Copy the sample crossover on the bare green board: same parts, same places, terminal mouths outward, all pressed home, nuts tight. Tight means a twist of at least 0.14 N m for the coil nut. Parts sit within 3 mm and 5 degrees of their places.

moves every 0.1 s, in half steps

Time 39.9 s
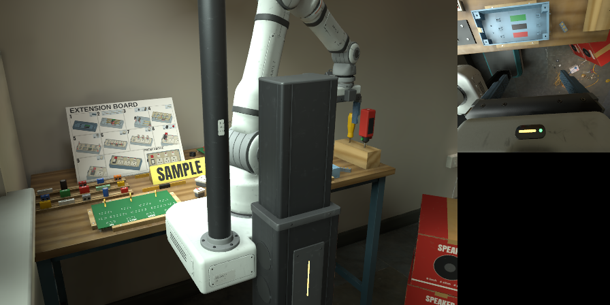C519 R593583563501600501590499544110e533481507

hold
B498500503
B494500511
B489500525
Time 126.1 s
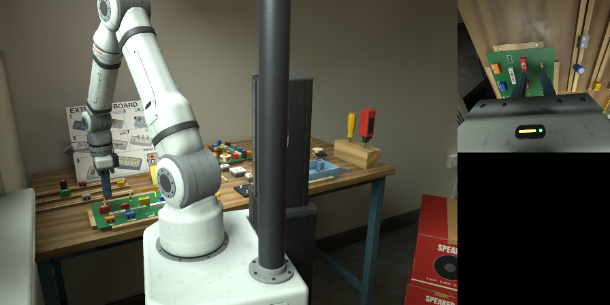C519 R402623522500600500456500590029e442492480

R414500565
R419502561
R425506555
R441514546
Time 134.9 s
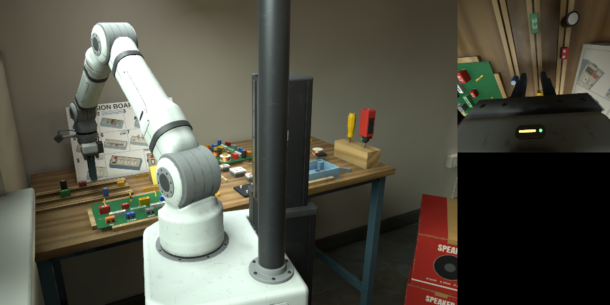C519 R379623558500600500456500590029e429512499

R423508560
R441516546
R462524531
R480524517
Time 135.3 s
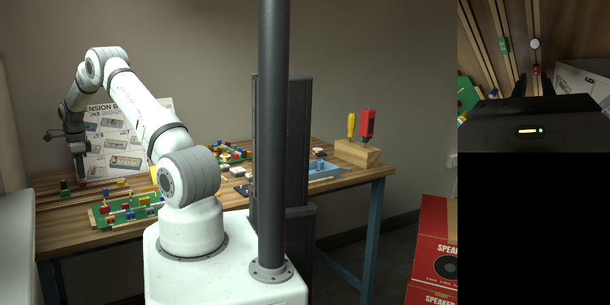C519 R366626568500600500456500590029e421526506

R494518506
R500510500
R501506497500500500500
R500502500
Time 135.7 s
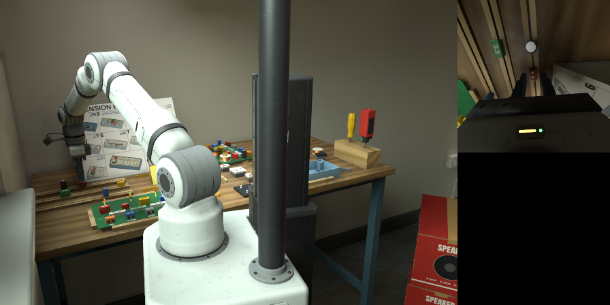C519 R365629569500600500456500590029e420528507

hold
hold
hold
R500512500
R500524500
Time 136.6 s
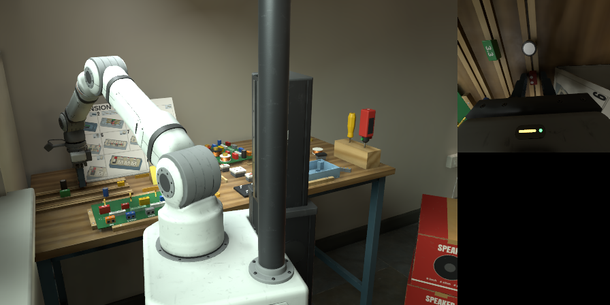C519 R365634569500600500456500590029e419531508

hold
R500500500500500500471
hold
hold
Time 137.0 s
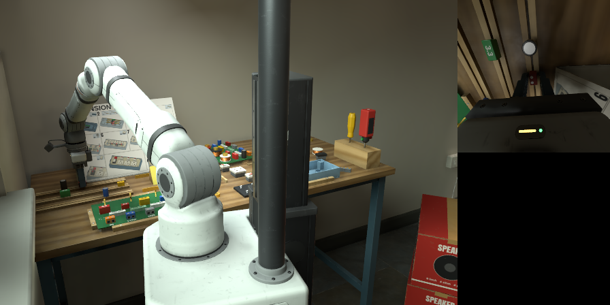C519 R365635569500600500456500590020e419531508

hold
hold
hold
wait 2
R500486500
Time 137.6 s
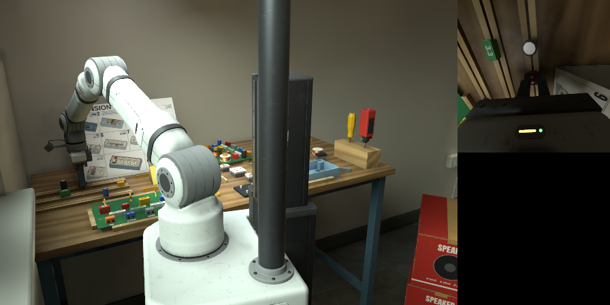C519 R365634569500600500456500590014e419531508

R500470500
R500450500
R505442496
R528446483
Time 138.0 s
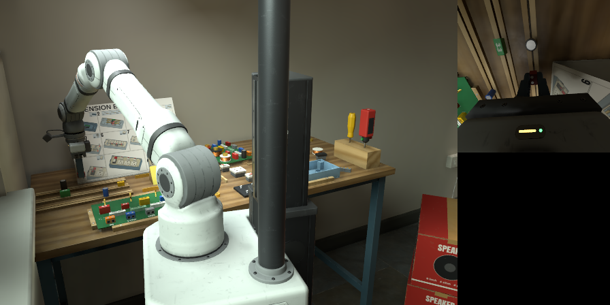C519 R366624568500600500456500590014e421527506

R557460467
R585478450
R603490440
R609498434
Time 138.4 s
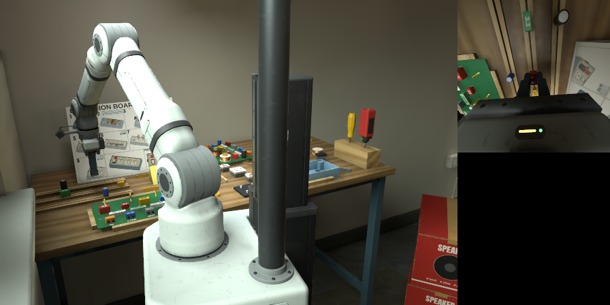C519 R384620558500600500456500590014e431511499

R611498433
R611500433
R611498433
R611498433
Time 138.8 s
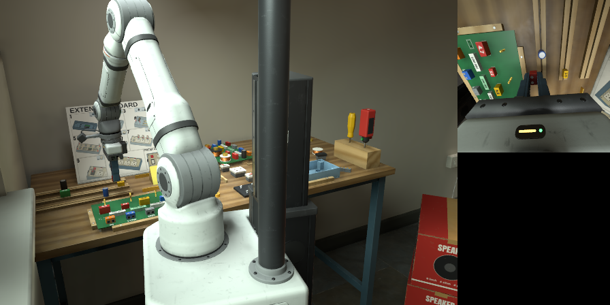C519 R407620544500600500456500590014e443497490

R612500435
R612500435
R611500433
R611498433
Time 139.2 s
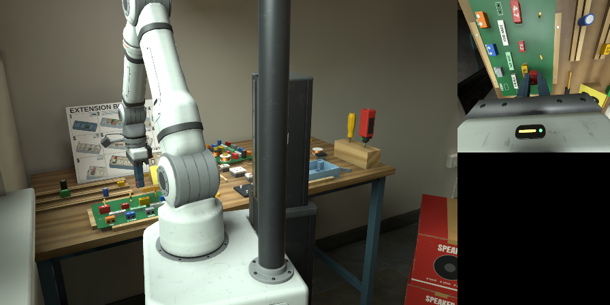C519 R430620530500600500456500590014e456488482

R608500436500502500500
R596508444
R579518452
R553532468
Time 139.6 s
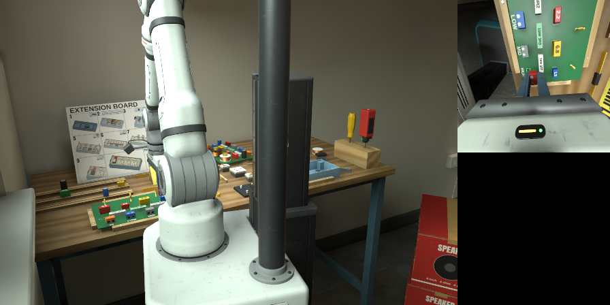C519 R449623518499600500457499590014e465484475

R530540482
R511536494
R502522499
R500510500
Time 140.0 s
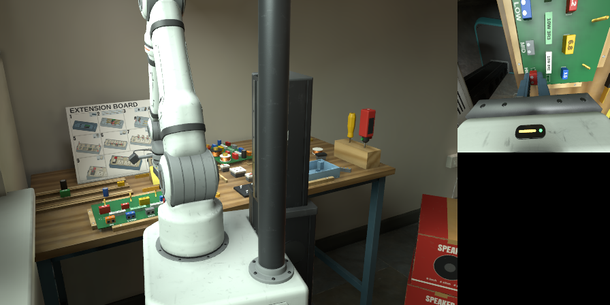C519 R451629517500600500457500590014e464486480

R500506500
R500504500
hold
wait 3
R500500500
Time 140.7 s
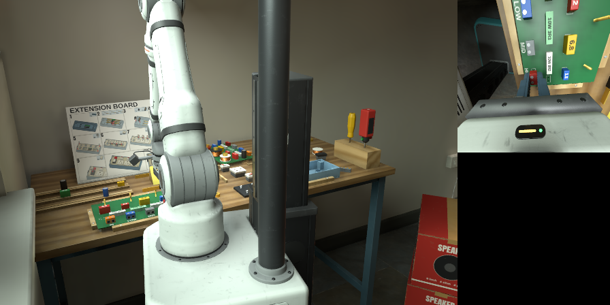C519 R451630517500600500457500590014e464486481

R502504499500498500500
R502508499
R503510501
R500510500
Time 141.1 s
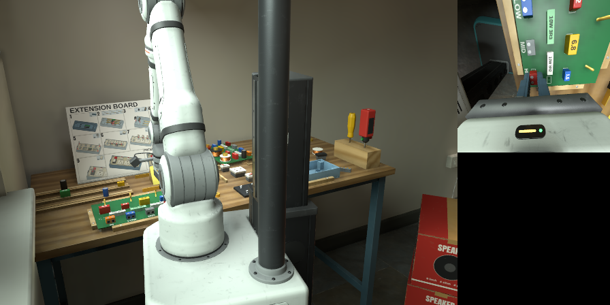C519 R452632517500600500456500590014e464487482

R500510500
R500512500
R500512500
R500512500
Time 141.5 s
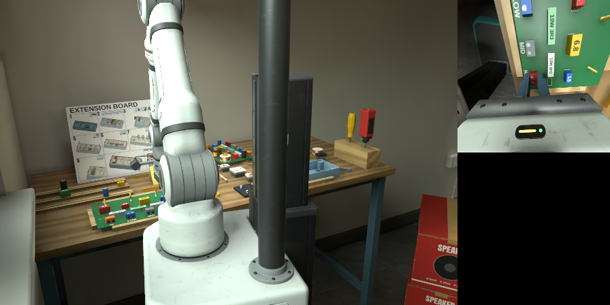C519 R452634517500600500456500590014e463488485

hold
R500506500
R500500500498500501510
R500498500500500500509
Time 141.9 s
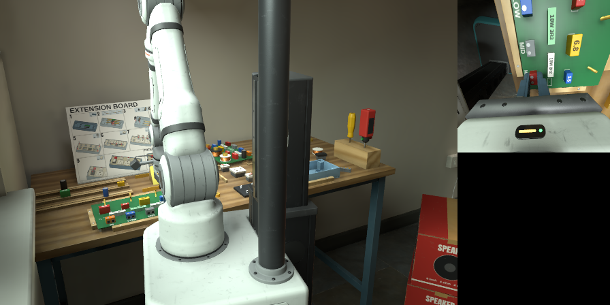C519 R452633517500600500456500590014e463488485

R500498500500500500500
hold
hold
R500500500
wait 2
R500500500500500500477
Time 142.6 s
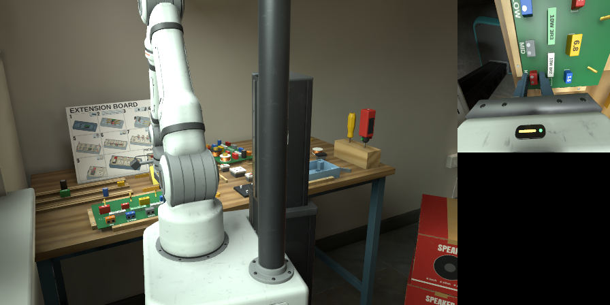C519 R452633517500600500456500590023e463488485

hold
hold
hold
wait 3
R500504500
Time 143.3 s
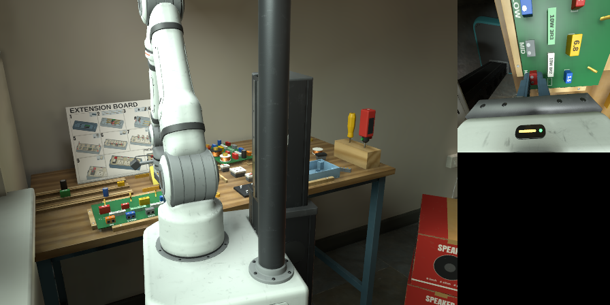C519 R452633517500600500456500590014e463488485

R500510500
R500514500
R500518500
hold
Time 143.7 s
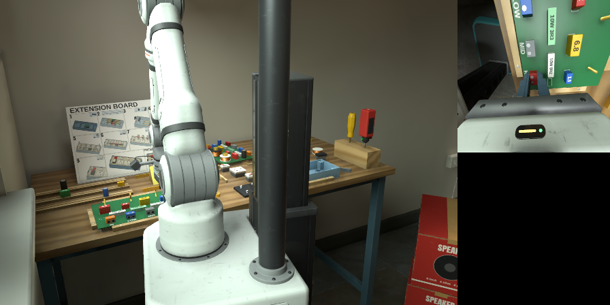C519 R452634517500600500456499590014e463489485

R500512500
R500506500
R500502500
R500498500
hold
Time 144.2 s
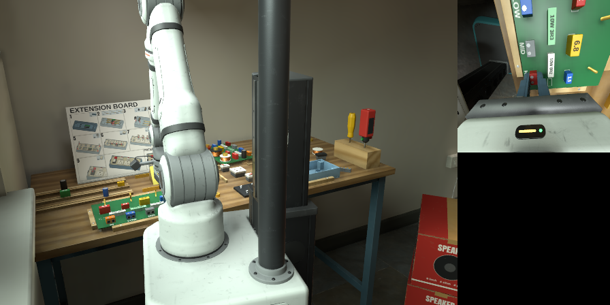C519 R452634517500600500456500590014e463488485

hold
R500498500500500500510
R500498500500500500509
hold
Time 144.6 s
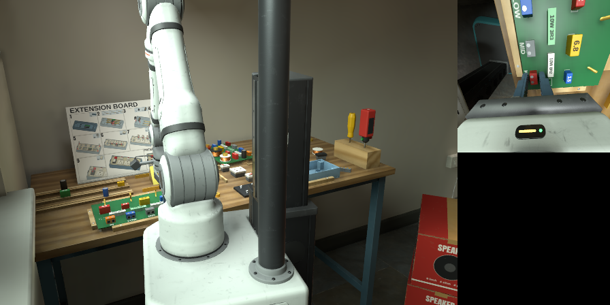C519 R452633517500600500456500590023e463488485

hold
hold
R500490500
R500478500
R500460500
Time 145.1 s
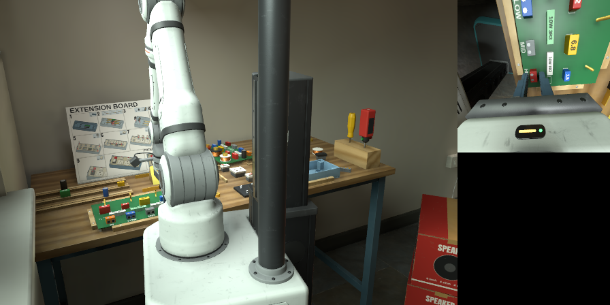C519 R452630517500600500456500590023e464487482

R498446501
R482444508
R457456518499500498513
R427474534
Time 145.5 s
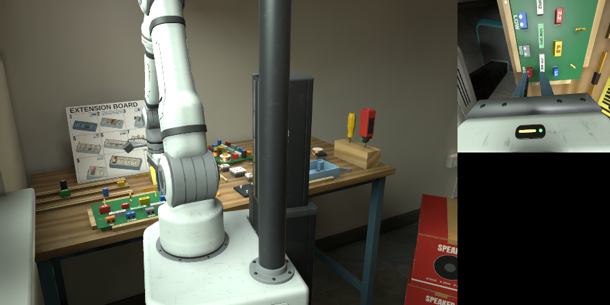C519 R446620520500600500456500590023e466483473

R405488543
R391496547
R385500549
R384502552
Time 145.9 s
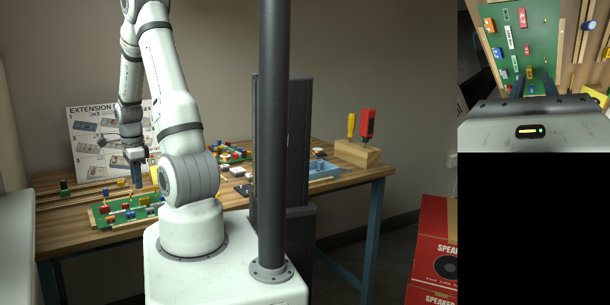C519 R423619530501600500456501590036e455487479

R386502551
R386500551
R385500549
R385502549
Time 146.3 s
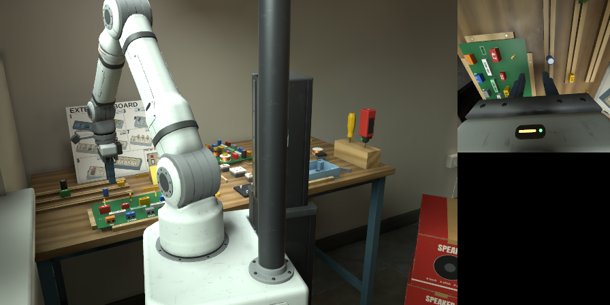C519 R399619540501600500456501590036e443495487

R386502551
R386500551
R386500551
R387500548
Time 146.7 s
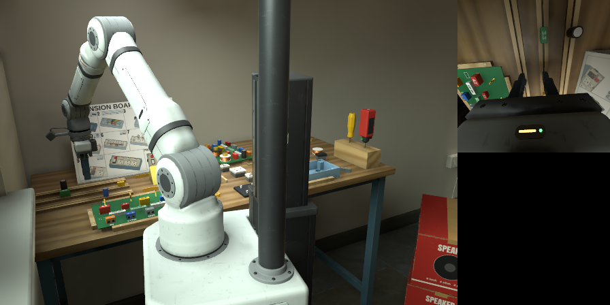C519 R376619551501600500456501590036e430507494

R389502548
R399504545
R412506539
R434512529
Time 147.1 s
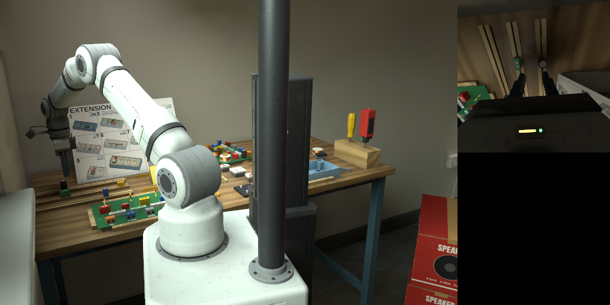C519 R356620559501600499456501590036e418523500

R454518521
R476520512
R491518505
R498512501
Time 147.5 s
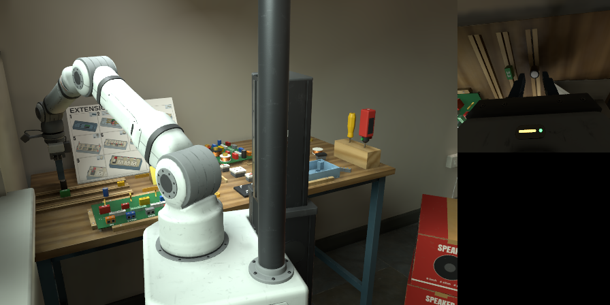C519 R351624561500600500456500590036e414531502

R500506500
R500502500
hold
hold
R503508501500502500500
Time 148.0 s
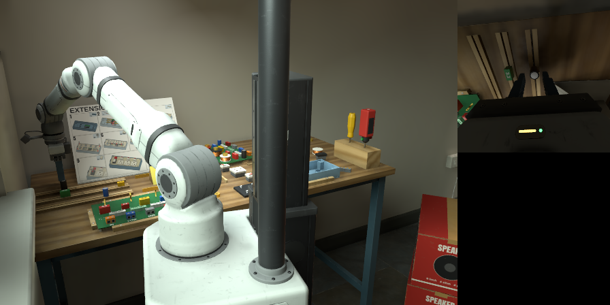C519 R351625561500600500456500590036e414531502

R503516501
R501526502
R501528502
R501524502
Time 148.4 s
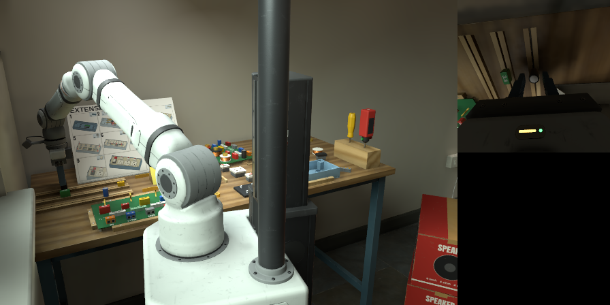C519 R351630562500600500456500590036e413533503

R503516501
R501508502
hold
hold
R500498500500500500464
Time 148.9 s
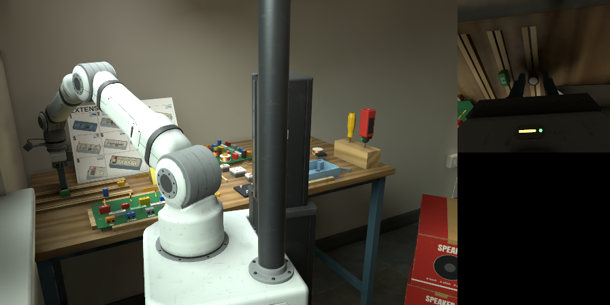C519 R351631562500600500456500590036e413535504

hold
hold
hold
hold
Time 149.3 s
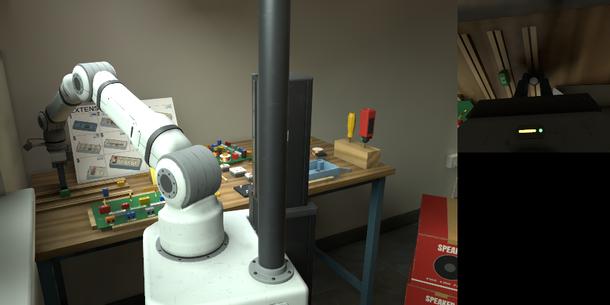C519 R351631562500600500456500590021e413535504

hold
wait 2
R500488500
R502472499
R502450499
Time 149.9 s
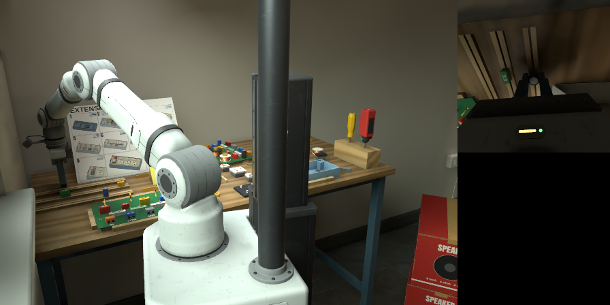C519 R351628562500600500456500590021e413533503

R505440494
R520444477
R540460456
R561476434
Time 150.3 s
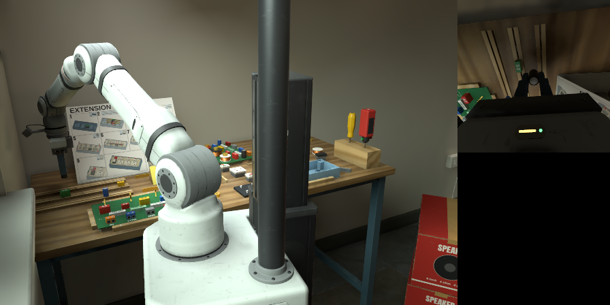C519 R357618556500600500456500590021e417522499

R574490422
R578498416
R578498416
R578498416
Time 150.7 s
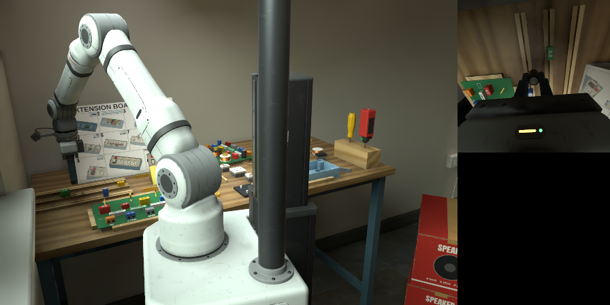C519 R373617539500600500457500590021e427505489

R578498416
R578500416
R578500416
R578500416
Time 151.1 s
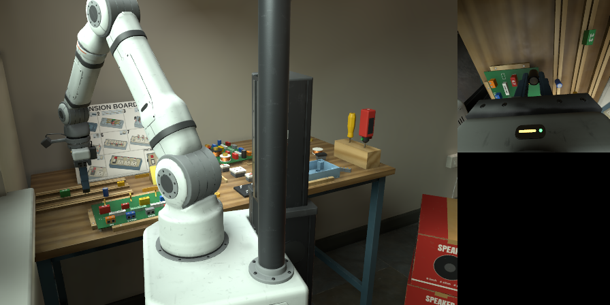C519 R389617521500600500456500590021e437494478

R576500417
R572506423
R562516432
R542532455
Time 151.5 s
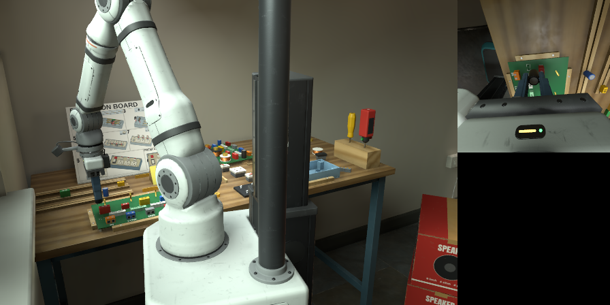C519 R403619506500600500457500590021e445487469

R524540476
R508534491
R501522497
R500510500
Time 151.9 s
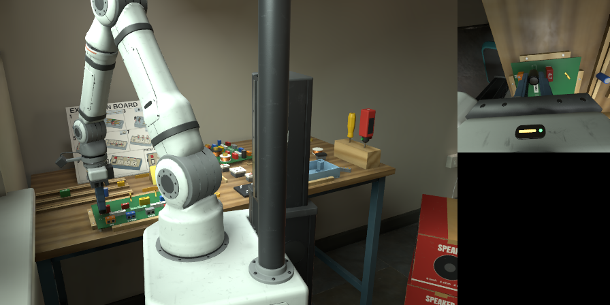C519 R405626504500600500456500590021e443489471

R500506500
hold
R500502500
hold
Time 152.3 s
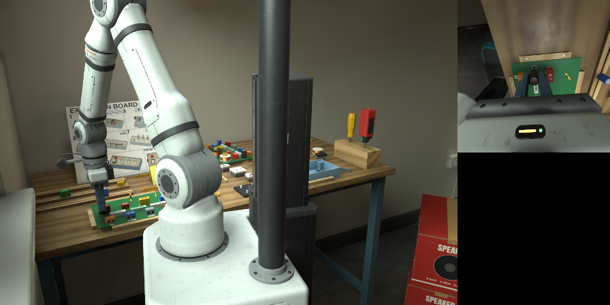C519 R405626504500600500457500590021e442489472

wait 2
R500502500
R496506499
R494508500
R496510501
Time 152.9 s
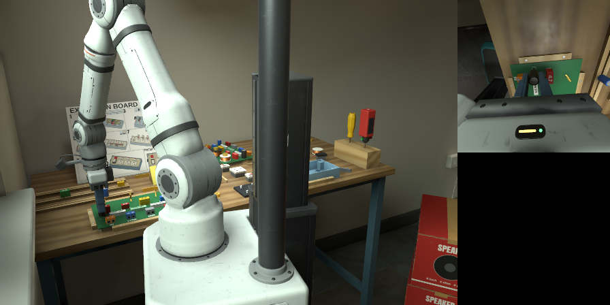C519 R404628504500600500456500590021e441490472

R500510500
R500512500
R500512500
R500514500
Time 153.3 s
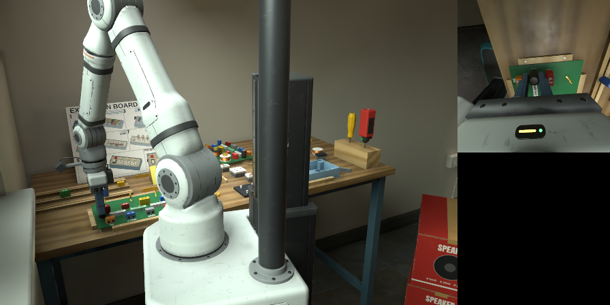C519 R404629504500600500456500590021e440491474

R500518500
R500518500
R500510500
R500500500
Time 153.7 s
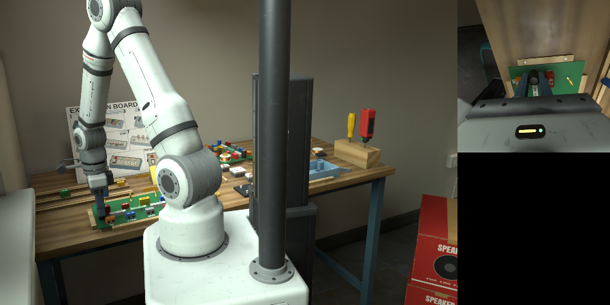C519 R404631504500600500456500590021e439491474

hold
hold
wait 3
R500500500500500500510
hold
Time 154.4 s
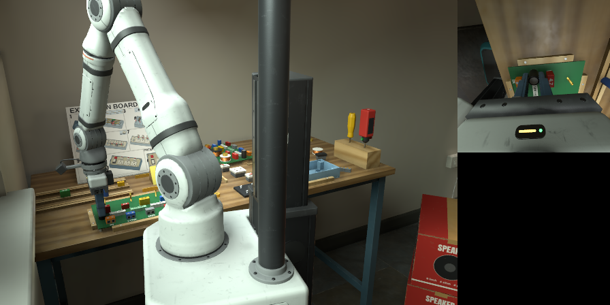C519 R404631504500600500456500590021e439491474

hold
hold
R500494500
R500482500
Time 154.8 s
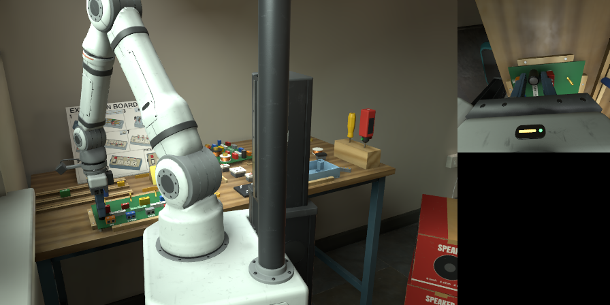C519 R404630504500600500456500590031e439491474

R500468506
R496458520
R487458546
R479472578
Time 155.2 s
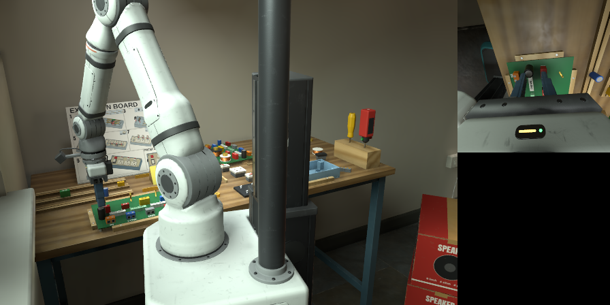C519 R403622508500600500456500590031e444489472

R474488603
R471498614
R473500612
R475504605
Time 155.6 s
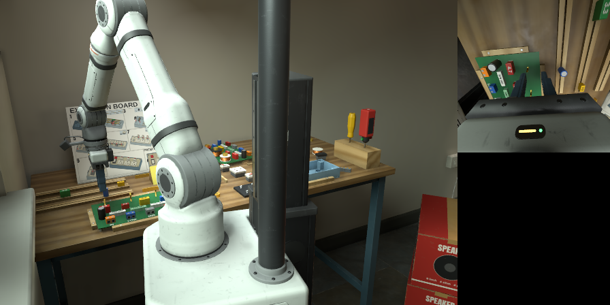C519 R398621531500600499457501590031e440495483

R477508591503498501500
R482516569
R489520543
R496520520
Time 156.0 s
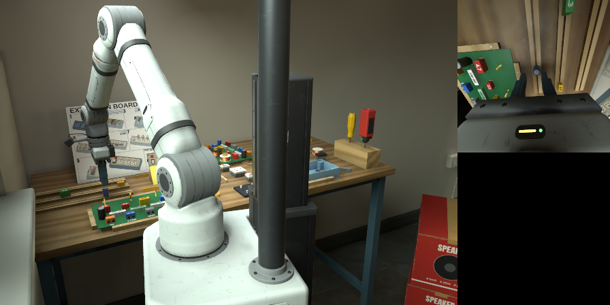C519 R394624546500600500456500590031e437502493

R498516507
R500508500
R499504498
hold
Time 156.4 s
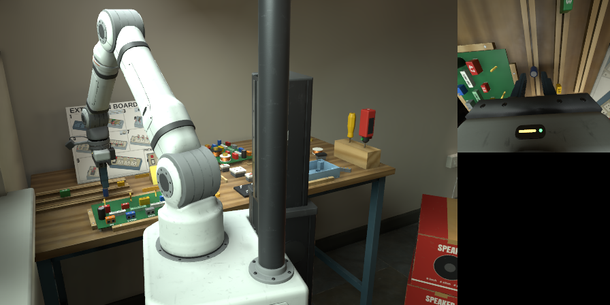C519 R394626546500600500456500590031e436503494

R500502500
hold
hold
hold
R500514500
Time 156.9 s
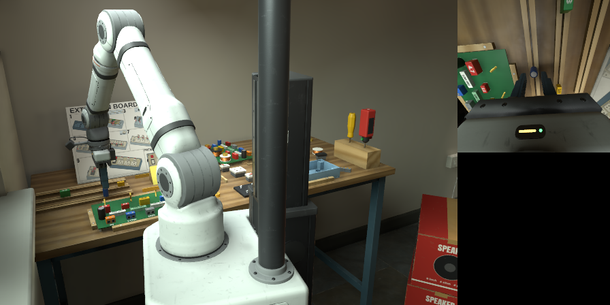C519 R394626547500600500456500590031e436503494

R500528500
R500532500499502498500
R500524500
R500514500
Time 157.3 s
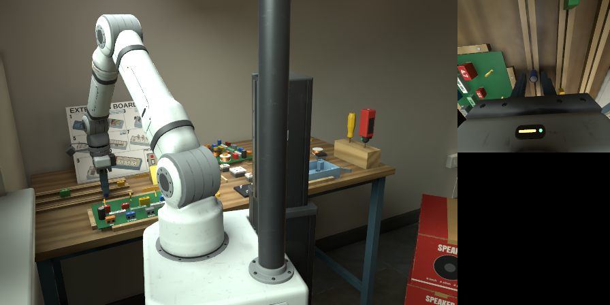C519 R394632547501600500456500590031e434506496

hold
hold
R500498500500500500469
hold
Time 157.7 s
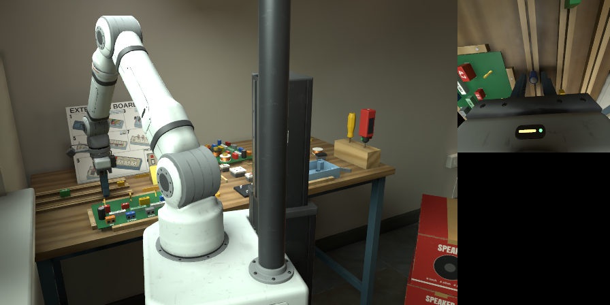C519 R394633547501600500456500590031e434507496

hold
hold
hold
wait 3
R500488500
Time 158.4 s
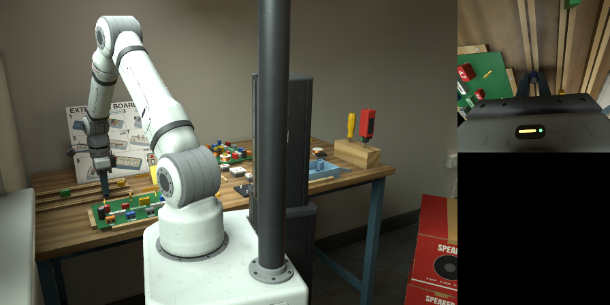C519 R394632547501600500456500590017e434507496

R500474500
R500454500
R504444499
R523446493
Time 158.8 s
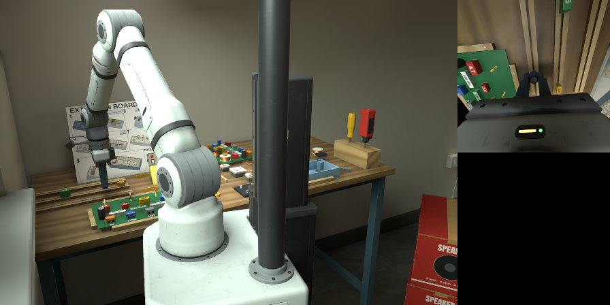C519 R394624547501600500456500590017e436502493

R549460482
R576476474
R593488468
R601496468498500501500
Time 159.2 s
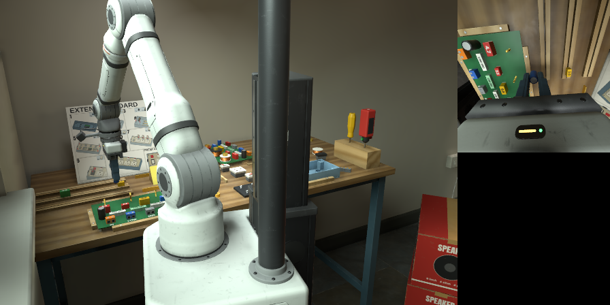C519 R408618542500600500456500590017e446494487

R603500467
R602500465
R602500465
R602500465
